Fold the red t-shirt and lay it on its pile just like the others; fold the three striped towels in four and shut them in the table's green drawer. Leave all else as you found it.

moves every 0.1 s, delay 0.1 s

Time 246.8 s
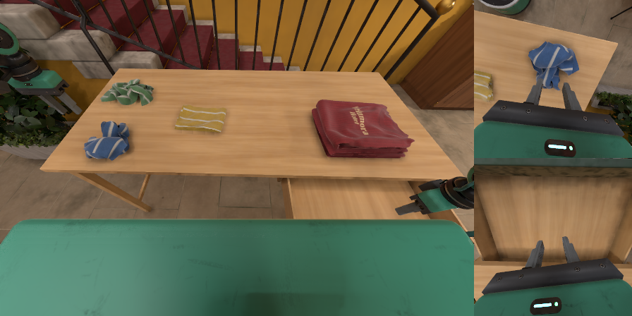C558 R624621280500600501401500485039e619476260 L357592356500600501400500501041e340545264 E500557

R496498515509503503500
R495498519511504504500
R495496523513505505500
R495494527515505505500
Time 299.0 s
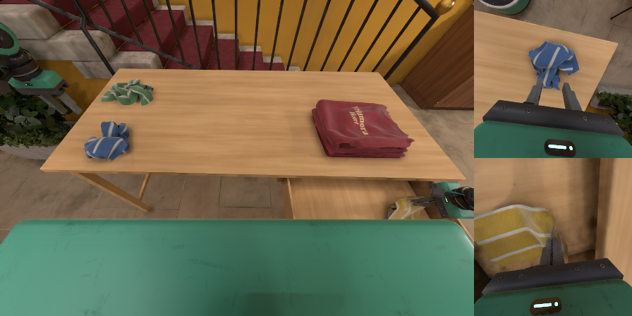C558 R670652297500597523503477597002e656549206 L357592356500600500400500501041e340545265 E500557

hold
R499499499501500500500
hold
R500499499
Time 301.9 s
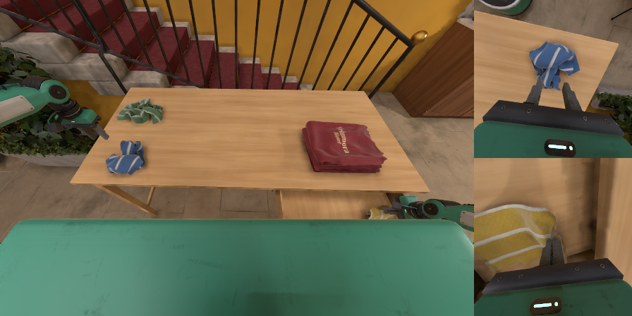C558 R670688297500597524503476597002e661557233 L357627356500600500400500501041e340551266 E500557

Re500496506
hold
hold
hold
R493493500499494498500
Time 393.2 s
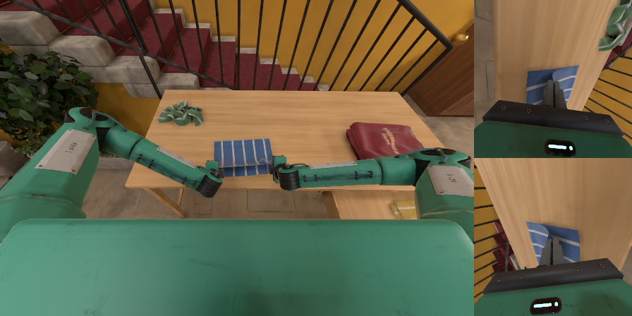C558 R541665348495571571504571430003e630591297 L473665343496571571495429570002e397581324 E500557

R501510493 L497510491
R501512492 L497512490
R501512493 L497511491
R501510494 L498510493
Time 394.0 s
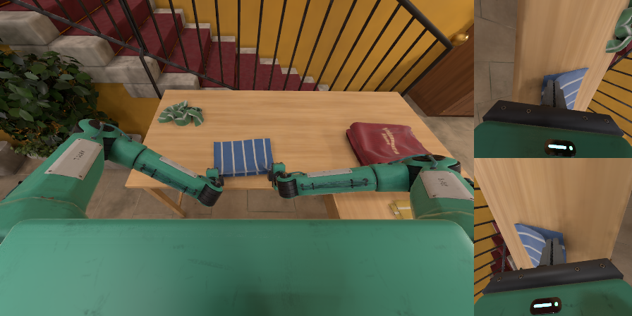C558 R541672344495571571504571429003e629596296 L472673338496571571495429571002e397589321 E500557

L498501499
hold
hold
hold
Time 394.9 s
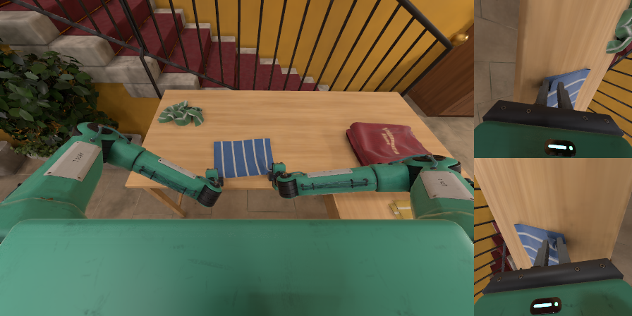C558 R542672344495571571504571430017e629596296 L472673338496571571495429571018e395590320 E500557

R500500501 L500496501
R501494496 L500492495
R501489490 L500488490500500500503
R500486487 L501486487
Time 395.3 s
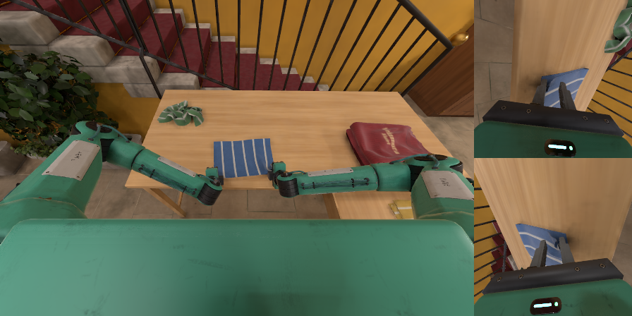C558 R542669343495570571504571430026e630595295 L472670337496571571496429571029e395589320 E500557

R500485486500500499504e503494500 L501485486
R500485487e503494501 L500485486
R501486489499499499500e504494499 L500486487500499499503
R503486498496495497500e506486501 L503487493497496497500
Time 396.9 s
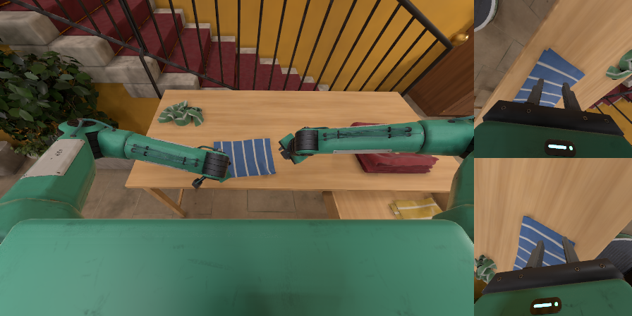C558 R552646352497592539559533427041e635559302 L482648334497589545446461575039e392586320 E500557

R506486512493488493500 L510488502493490493500
R500489515494487495500 L520490504494487494500
R494492519494485498500 L531493506495484496503e534506513
R491495521495485499500 L536494506495483498500
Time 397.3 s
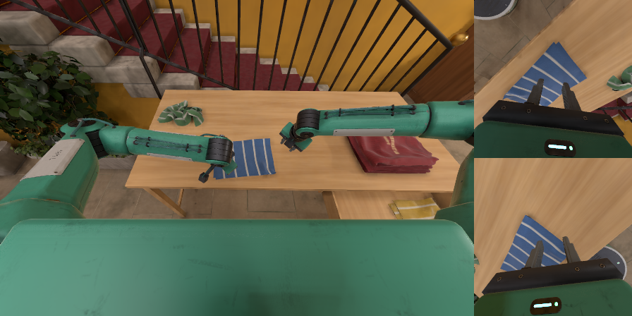C558 R554641357499595530574521436040e633554305 L488644336499593536432473568039e396587322 E500557

R490495522496485499500 L537493506495483498500
R489495520495484499500 L537493506495483497500
R489494520495484499503 L536493506496483497500
R489494520496484499500e481495515 L536494505496483497500e523505504
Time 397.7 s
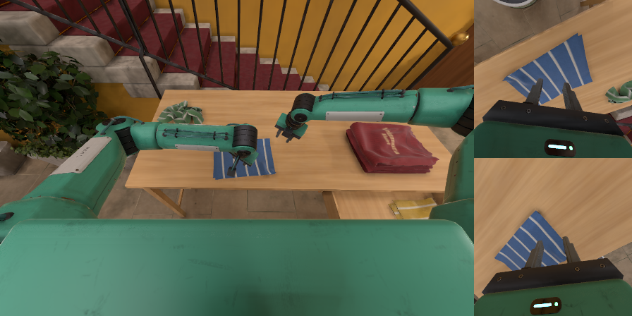C558 R549639366495598521587515453040e627552310 L503642339494596527416481550042e414591326 E500557

R490495520496485499500e480496515 L536494505495484497500e540504504
R490495520496485499500e480501515 L537493506495484498500
R491495520495484498500e479504515 L537493506495483498500
R491494521495484498500e478504515 L536492506496483497500
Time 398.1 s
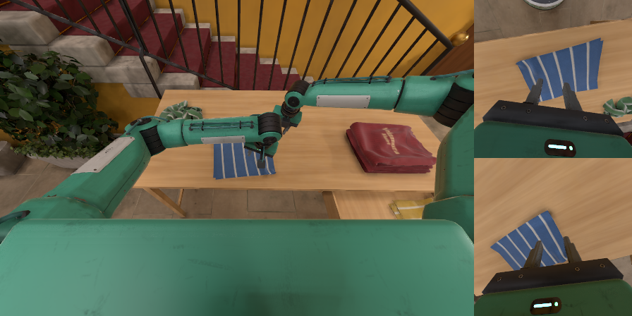C558 R545637376492599513596511474043e620550316 L520639342492598518405487528042e432593328 E500557

R490495520495485499500e476503515 L536493506496483497503e519499498
R489495520496485499500 L536494506495483497500e540501497
R490494518496485499500 L535493506495484498500e539496497
R494495511498491499500 L522495502498491499500e523492499
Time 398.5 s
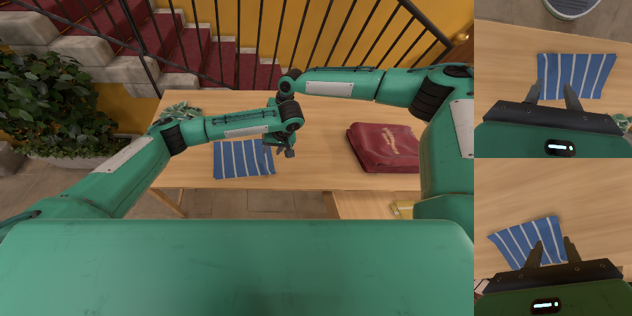C558 R541635386493600502600507500043e608552324 L538636345492600506400492500045e453592327 E500557

L506498500500497499500
R499499498500500500500
R499499498500500500500
hold
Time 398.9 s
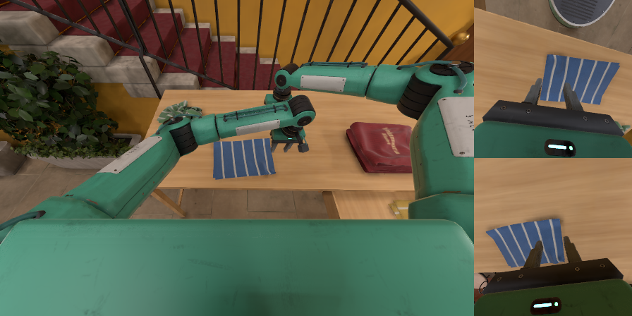C558 R540635388493600500600507505043e606552324 L542636346493600505400493494045e455591327 E500557

hold
hold
R499498499
hold
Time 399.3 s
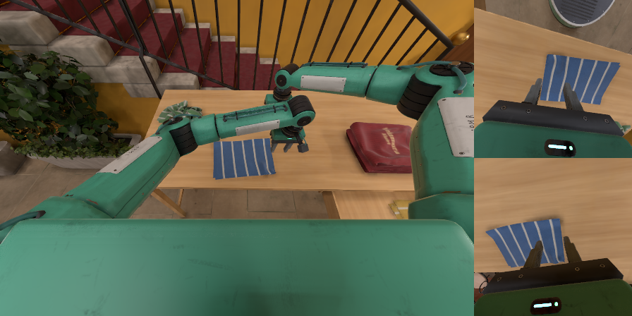C558 R540635388493600500600507505043e606552324 L542636346493600505400494495045e454591327 E500557

hold
hold
L499498499
hold
hold
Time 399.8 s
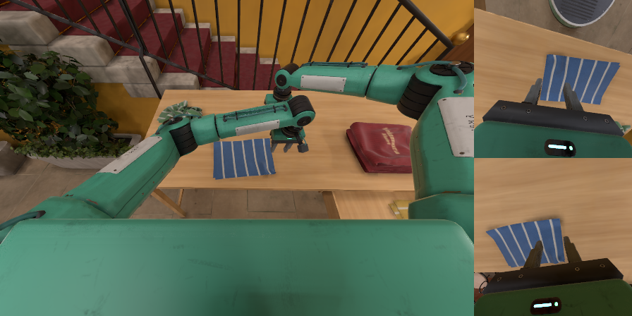C558 R540635388493600500600507505043e606552324 L542635346493600505400494495045e455591327 E500557

L499499499
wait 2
R499501499 L499501499
R499506499e498509501 L498506499e501506500
R499513499e498517501 L498513499e501514500
R499520499e498522501 L499520499e501520500
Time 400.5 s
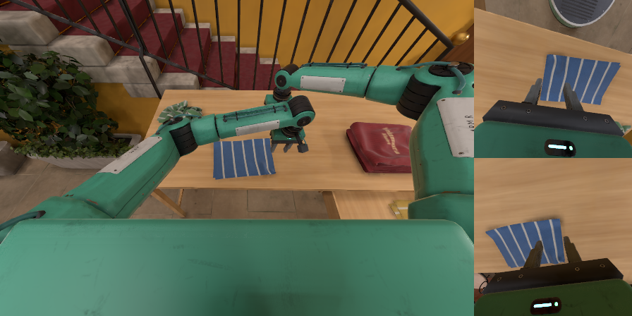C558 R540635388493600500600507505043e606552324 L542636346493600505400494495045e455591327 E500557

R499524499e497525501 L499525500e501523499
R499522499e498524501 L499522499e501521499
R499517499e498520501 L499517499e501518500
R499517499e498520501 L499517499e501518500
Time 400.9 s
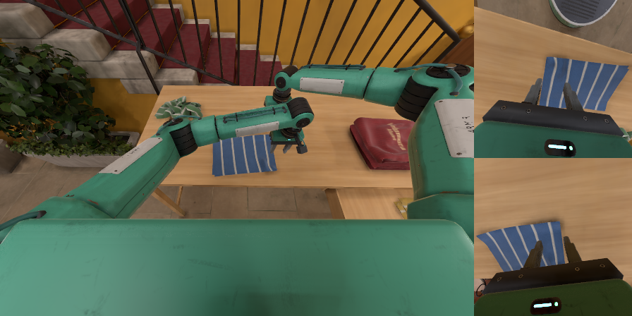C558 R540637388493600500600507505043e606553324 L542638346493600505400493495045e454592326 E500557

R499517498e498521501 L499517499e501518500
R499516499e498520501 L499517499e501518500
R499516499e498519501 L499516499e501518500
R499517499e498520501 L499517499e501518500
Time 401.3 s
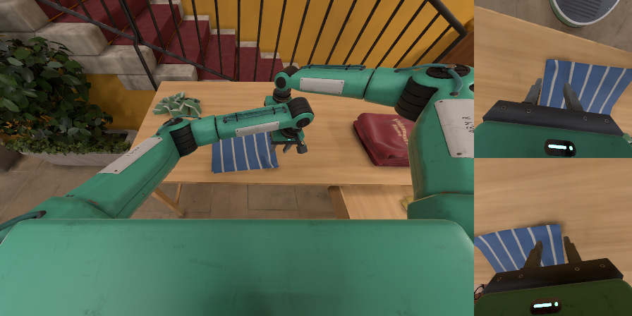C558 R540637388493600500600507505043e606553324 L542637346493600505400493495045e454592326 E500557

R499517499e498520501 L499517499e501518500
R499516499e498520501 L499516499e501518500
R499511499e499517501 L499511499e501515501
L499504499e502508502
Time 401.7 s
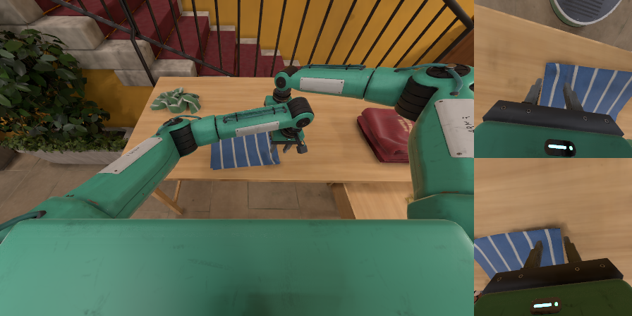C558 R540636388493600500600507505043e606554324 L542637346493600505400494495045e454593327 E500557

hold
hold
hold
hold
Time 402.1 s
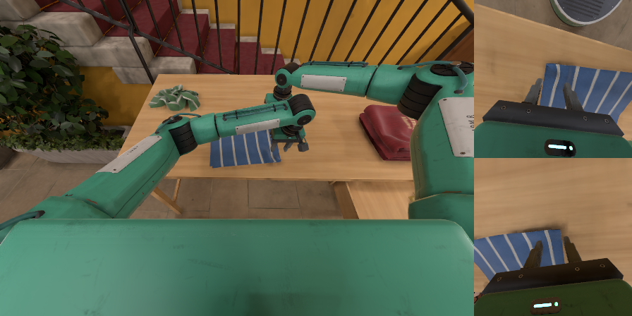C558 R540634388493600500600507505043e606552324 L542635346493600505400494495045e455591327 E500557

R500507497 L500507499
R501513496 L501514498
R502516495 L501516498
R501515495 L501515499499500500500
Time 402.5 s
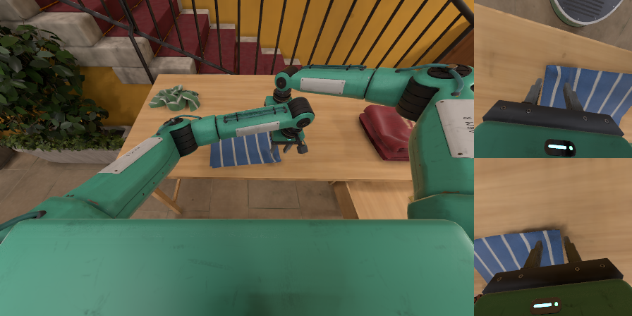C558 R540638387493600500600507505043e607555324 L542639346493600505400493495045e455593326 E500557

R501515495e499507500 L501515499
R501514495e498506501 L501514498
R500510497 L501510498
R499506498 L500506499
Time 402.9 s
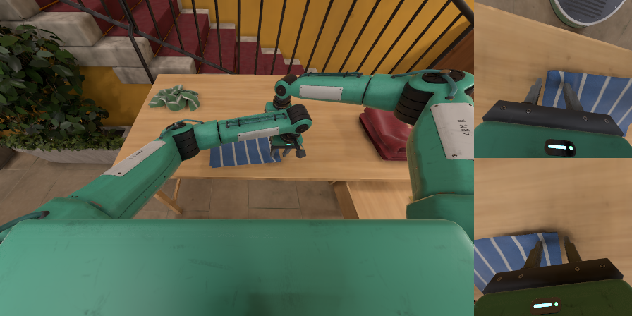C558 R541644386493600500600507505043e607556324 L543645346493600504400493495045e456595325 E500557

R499504499 L499505499
R499504499500500500494 L499505499500500500493
R498503499 L498502499
R496502499500500500494 L496501499500500500488
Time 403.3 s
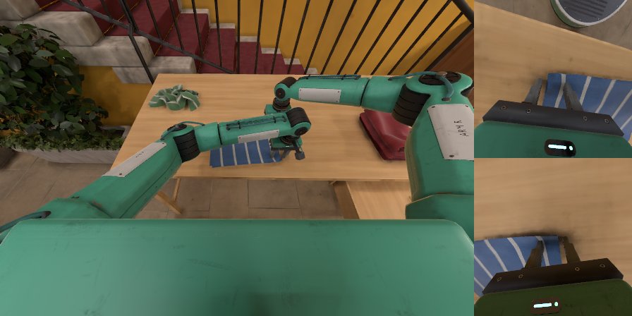C558 R541646386493600500600507505038e606557324 L543647346493600504400493495038e456596325 E500557

R495502499 L495501499
R494502499500500500493 L495501499500500500493
R493502499 L494501499
R495502499500500501493 L494501499500500500493
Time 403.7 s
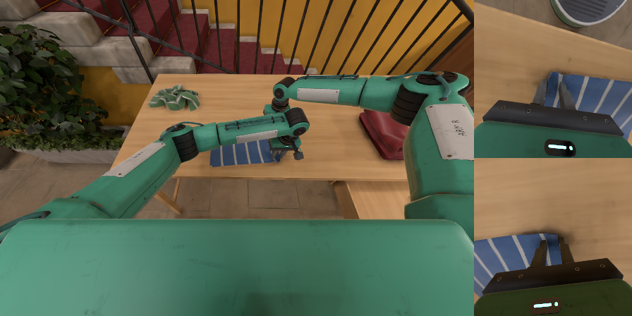C558 R540646386494600500600506505026e605557325 L542647346493600504400493495026e454597325 E500557

R496502498 L495501499
R496502499500500500492 L496501499500500500493e498497500
R495502499 L496501499
R495502499500500500495 L496501498499500500496
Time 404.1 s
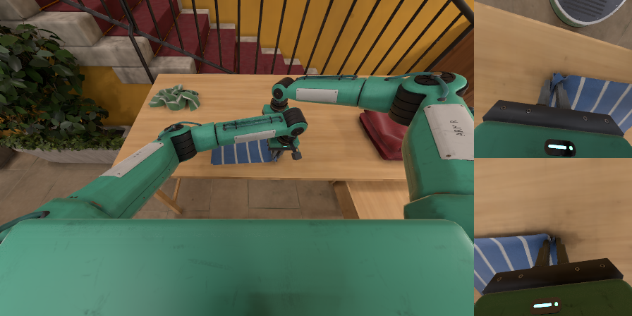C558 R538647386493600500600507505013e604558325 L540648346493600504400493495013e453597325 E500557

R495502499 L495501498
R496503499 L495501498500500500495
R496503499 L495501498
R495503499 L496502498
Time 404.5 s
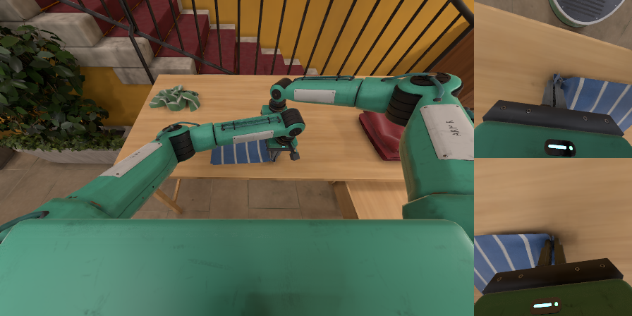C558 R537647386493600499600507505007e604558326 L539648346493600504400493495002e451597325 E500557

hold
L497501499
hold
hold
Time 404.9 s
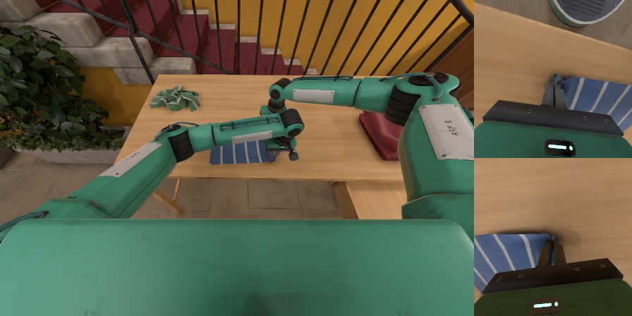C558 R536647386493600499600507505007e603558326 L538648346493600504400493495002e451597325 E500557

hold
hold
R497495499501500498500 L497494498500500499500
R494488499501500497500 L495487498501500498500
R493482500501500497495 L493482498501500497500
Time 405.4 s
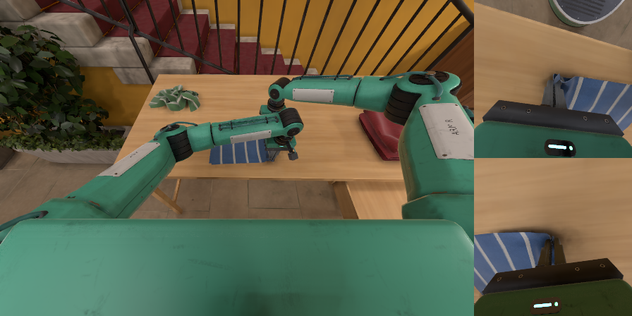C558 R536646385495600500600505506006e603558326 L537646345494600504400494495002e450597325 E500557

R493480499500500497500 L493481498501500497500
R494481498500500497500 L494481498502500497500
R495483499500500497500 L496482498502500497500
R497489499 L497489499
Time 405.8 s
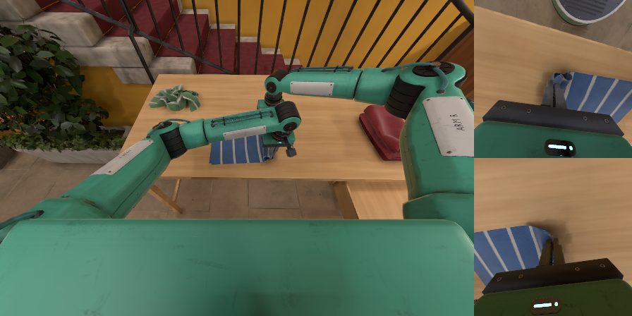C558 R534638385499600500600501506004e601554327 L535639345499600507400499495002e446596326 E500557

L498496499
hold
hold
hold
R494492499501501497500e490494504 L493493498501501497500
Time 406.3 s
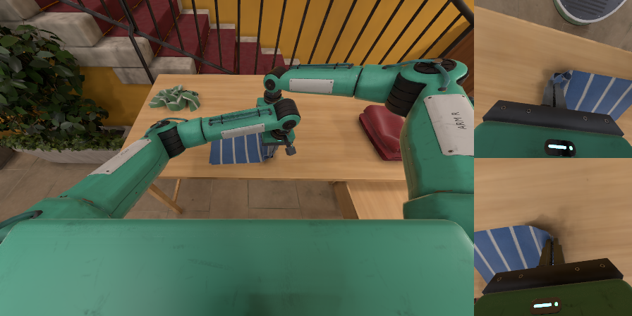C558 R533636385500600500600500506004e600552327 L535637345499600507400500495002e444595327 E500557

R489486499502502495500e486488505 L487486498502502495500
R485483499502502494500e484488505 L484483498502502494500
R486483498502501494500e484490505 L485484497502501495500
R487484498502501494500e483490505 L486485497502501495500
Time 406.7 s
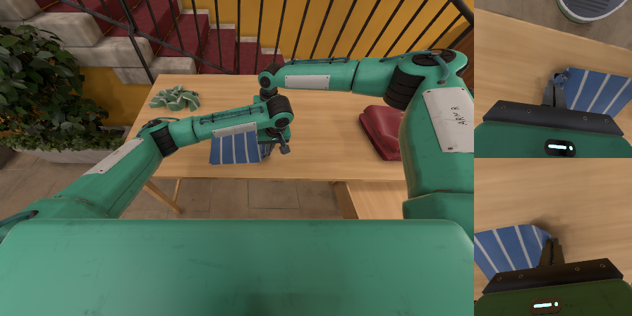C558 R530632385505600501600495504004e596548329 L531632345506599510400506497002e437595327 E500557

R487484499502502495500e482490505 L485485498502502495500
R484487499502501495500 L482487498502501495500
R480488500503500494500 L480489499503500495500
R478489500503500494500 L479490499503501495500
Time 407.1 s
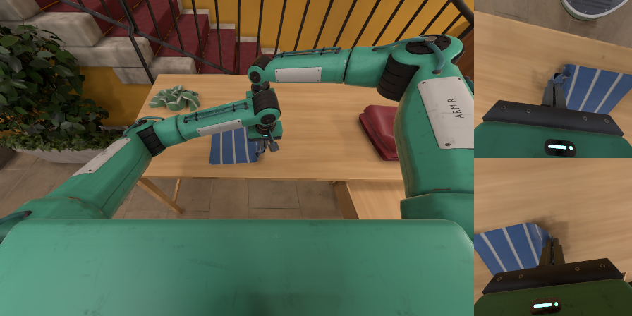C558 R524626385513599504599487502004e589543331 L524626344513598513401513499002e427594327 E500557

R478490499502500495500 L479490498503501494500e470499495
R479490499502500495500 L479489498503500494500
R479490499503500494500 L479490499503500495500
R477495500504500494500 L478496498502500495500
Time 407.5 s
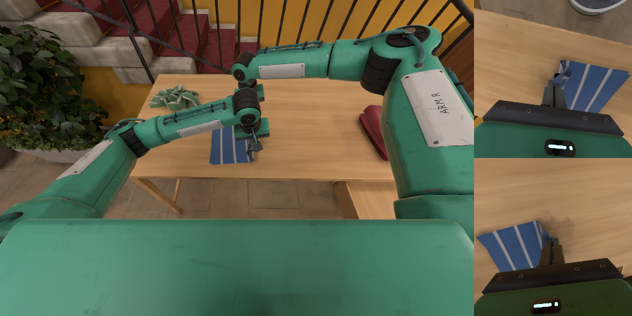C558 R513621384522597507597477501004e576540333 L514621344522596519403523500002e412595324 E500557

R476501500504500494500e466499503 L476502498503500494500
R475504499504499494500 L475504499503500494500
R475503499505499494500 L475504499503501494500
R476504499505500494500 L476504498503501494500
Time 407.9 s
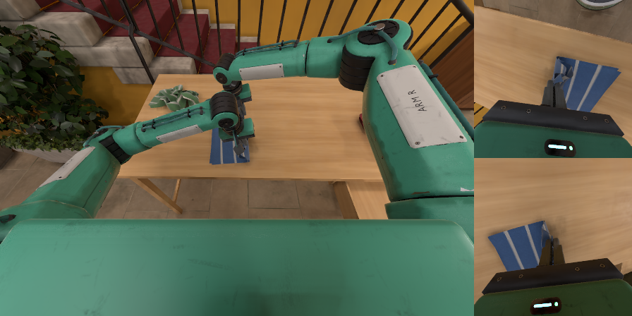C558 R504621385530595512595470500004e565539334 L505622345529593522405530502002e401597319 E500557

R477505499504500494500 L477505498503500494500
R478509500504499494500 L478510498502500494500
R479514500504500495500 L480514499501500495500
R480517500504500496500 L480516499501500495500
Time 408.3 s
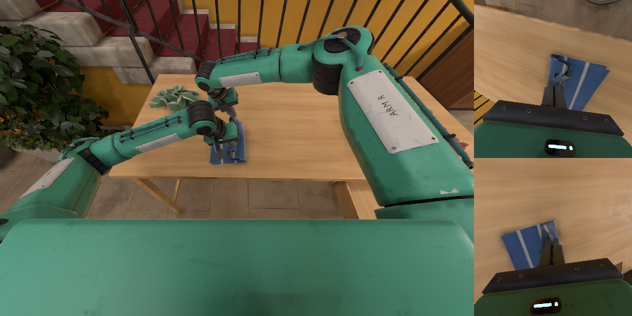C558 R494624385538591517592461499004e551543334 L494625344538589526408538504002e387600310 E500557

R481516500504499496500e468514495 L480517499502501495500
R481516499504499495500 L481517498502501496500e474501476
R482515499504499495500e470522494 L482515498501500496500
R489509499 L489510498
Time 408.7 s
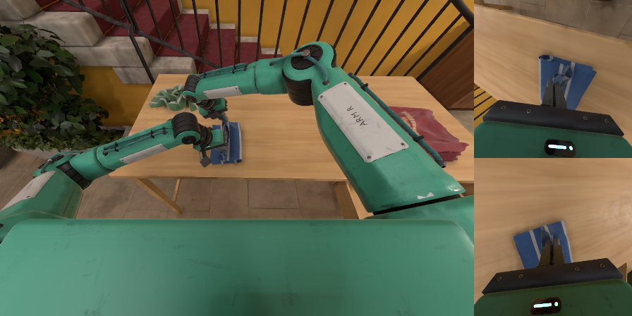C558 R484633385546586522589454497004e534552332 L484633345545585528411545506002e373602297 E500557

hold
hold
hold
hold
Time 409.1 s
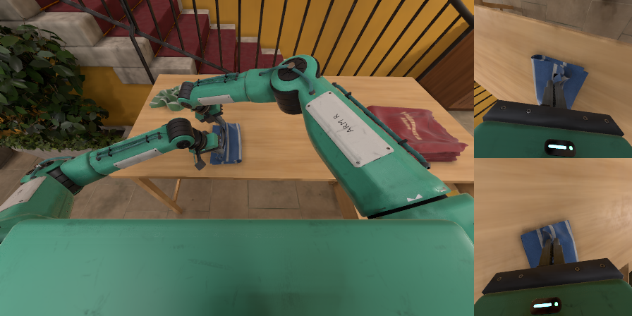C558 R482635385547585523588453496004e533553331 L482635345546584529412546505002e372602295 E500557

R496502500501500499500 L496503498500500499500
R492505500502500499500e488514496 L492506499500500498500
R489507499502500499500e487519495 L490507499501500498500
R490507500502500498500e485518493 L490507499
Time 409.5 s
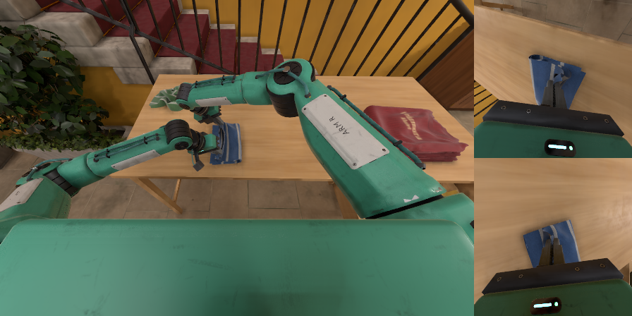C558 R479637385547585524588452495004e530558330 L480637345547583529412548505002e369602292 E500557

R491507500502499498500 L490507498500501499500
R491506500502499499500 L490507498500500498500
R490506499 L491507499
R491507499e486516493 L491508499500500500500
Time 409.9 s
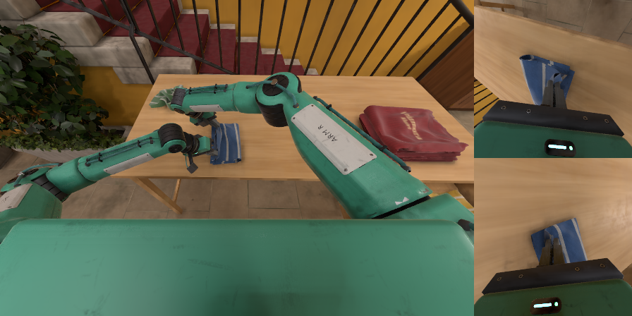C558 R475640385549583525587450495004e525561328 L475640345549582530413549506002e365601288 E500557

R492508500e485518493 L492508499
R493508500501500500500e486517492 L492508499
L495505498
R500501499
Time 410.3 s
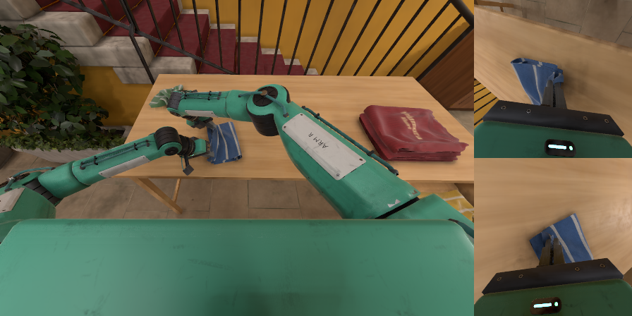C558 R470643385549583526587450495004e519567325 L471643345549582530413550506002e362600284 E500557

hold
hold
hold
R503497501499497499500 L506497500498498499500
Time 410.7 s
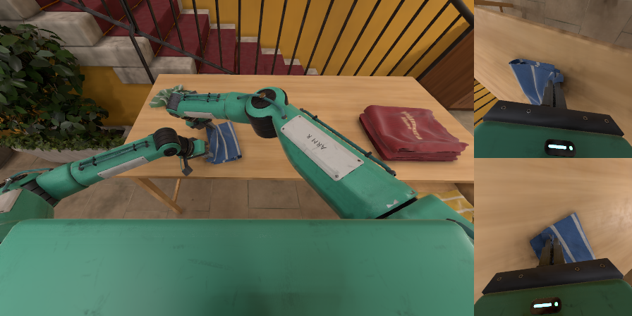C558 R470643385549583526587450494004e519567325 L471644345549582530413550506002e362600284 E500557

R504495501497495498500 L510494501496495498500
R505494501497494498500 L511493502496494498500
R505495501497494499500 L511495502496494498500
R504498501498495499500 L508499501496495498500
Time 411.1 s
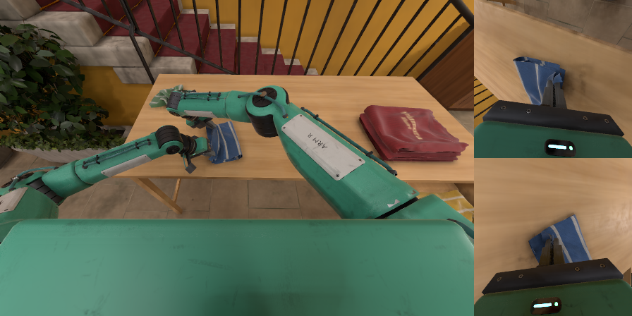C558 R471642385550583526586448501004e520566326 L473642346549582530414552499002e365602286 E500557

R501501500498497499500 L505503500497495498500
R499503500498497499500 L503506500498496499500
R500503500499497499500 L503506500498497499500
hold
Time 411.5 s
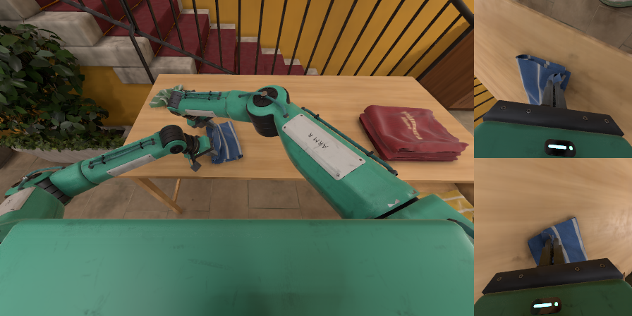C558 R471642386549583526585447508004e520567326 L476643346549582530416554490002e367604287 E500557

R502500500500499500500 L502500499
L501499498500500500500
hold
R501499499500500500510 L501499499500500500510
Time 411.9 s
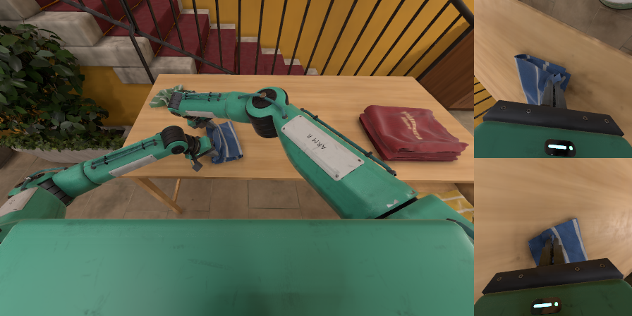C558 R471643386549583526584447510004e520567325 L476644346549582530417554488002e367605287 E500557

R502498499500500500506 L502499499500500500508
R503498499501500500505 L503498499500500500513
R504497499 L504497499
R503497499500499500509 L503497500500500500509
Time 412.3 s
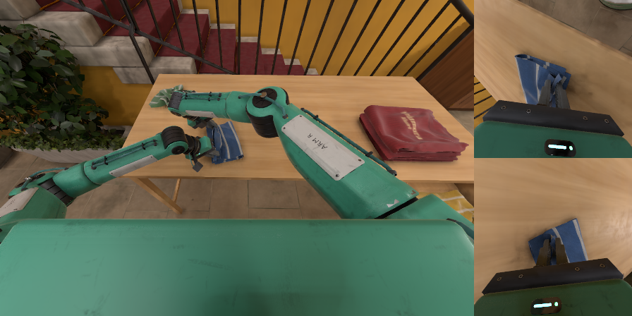C558 R472643386550583526584447509019e520567326 L476644346549582530417554488020e368605287 E500557

R503497499 L503498500
R502497498 L502497499
R500492495 L498492497
R497485492 L493486495
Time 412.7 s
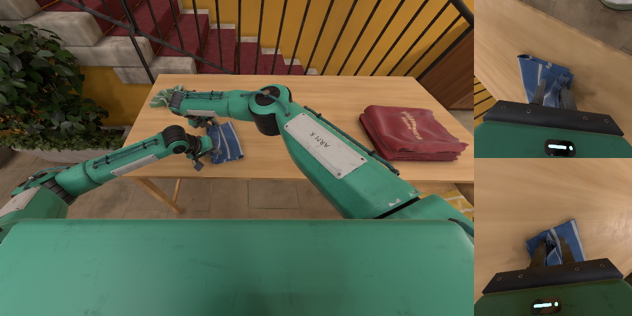C558 R472642386549583527584447510028e521566326 L477643346549582530417554488029e368605288 E500557

R496482490 L491484493
R496482490500501500503 L492484492
R496483490 L492484494
R497483492500501501500 L491484495500500501503
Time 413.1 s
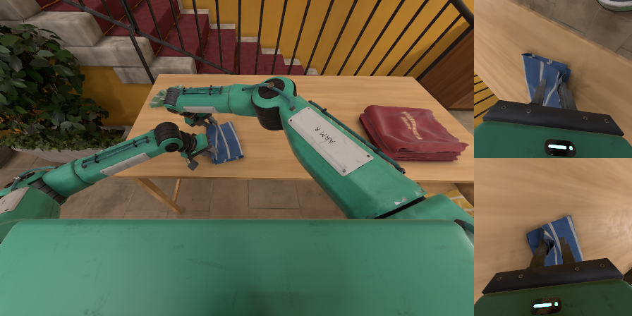C558 R470635382550583526584446509031e523561328 L473636344549582530417554488029e364600286 E500557

R500487494501506505500e505491503 L485484501499501504500e490483501
R504491497502511508500 L481484507499502506505
R506493498502513510500 L479485510499502507500
R507493499502514511504 L478485510498502508500
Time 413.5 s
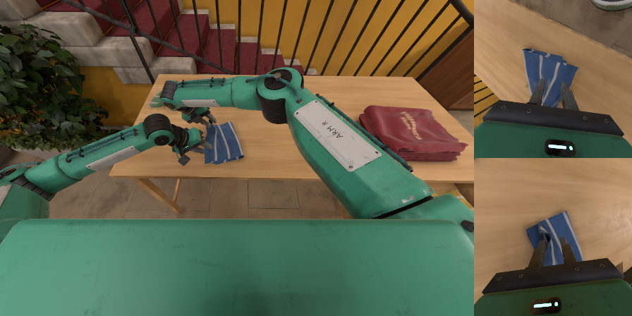C558 R470630381546585524588452501031e526558329 L467630345546584529414550489034e361595287 E500557

R506492499502514511500 L477484511498502508500
R505493498502514510504 L477484511499502508503
R505493498502514510500 L477484510499502508500
R506492499502514510500 L477484510499502507500
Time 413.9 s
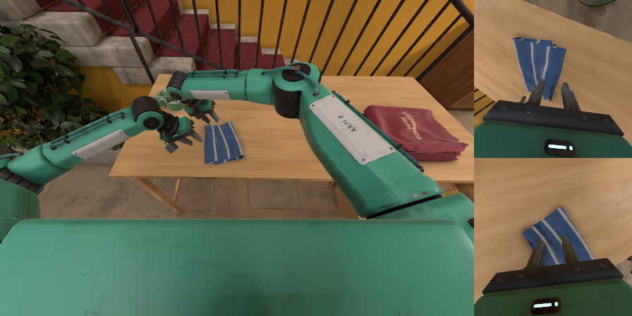C558 R472627380535592517592469478036e537556332 L455623351535590525408538491037e358587289 E500557

R506492500502514511500 L478484511499502507500
R505492499502514511504e519496504 L477485511498502508504
R506492499502513510500 L477484511498502508500
R505492500502513510500 L478484513499501508500
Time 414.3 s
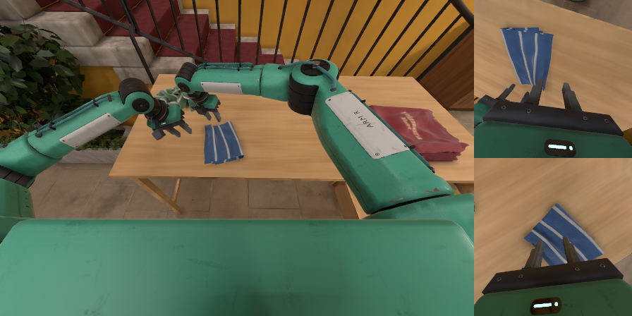C558 R474624380523596514589485458040e547554334 L445616356526594522404528493041e357581290 E500557

R504496501501514508500 L480487523500501507500
R504501503500515505503 L483490533500501505503e509490516
R503503505500516504500 L483491539500501504500e511491518
R503502505500515504500 L483491540501501505500
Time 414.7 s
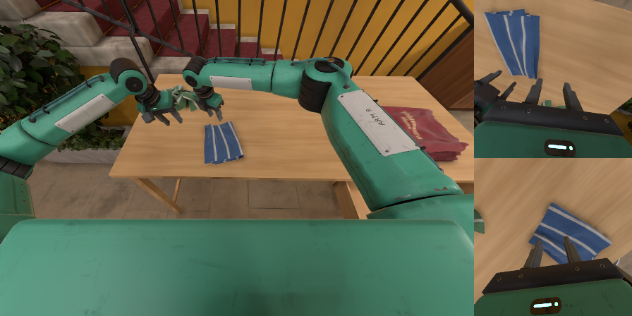C558 R475623382516598511579494439043e550556335 L436611368518596520402519494044e360577296 E500557

R503501504499515505500 L483491539501501505500
R503501504499515505500 L484490539501501504500
R503502504500515504500 L484490540501501504500
R502501504500515504504 L483491540501501505504
